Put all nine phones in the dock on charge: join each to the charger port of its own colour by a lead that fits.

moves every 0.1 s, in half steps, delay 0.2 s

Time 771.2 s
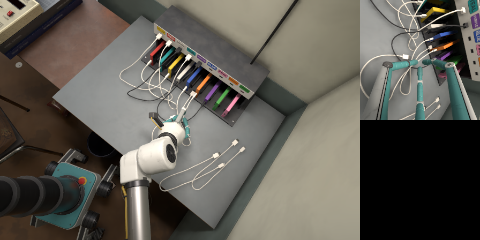C571 R518695321528573563594466498014t500486699i512507700m488507700e486633187

R500528558513506494500e464568542
R501532548511506495500e467558537
R502534535509506495500e467548530
R502532522e473534521
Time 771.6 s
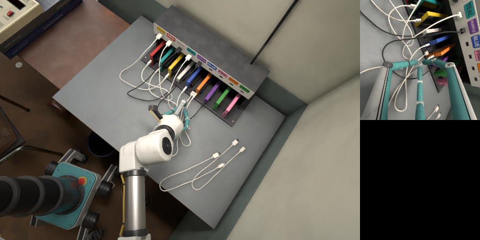C571 R519697330532567566593463492014t500486699i512507700m488507700e482642192

R501526512e481522514
R502518506
R501514502
hold
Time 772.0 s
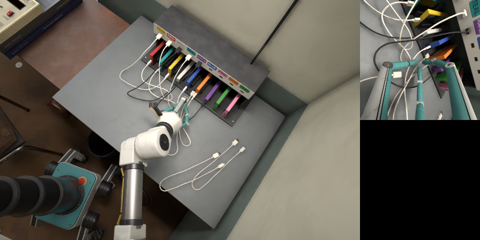C571 R521703335535564568592462489014t500486699i512507700m488507700e477649197

hold
hold
hold
hold
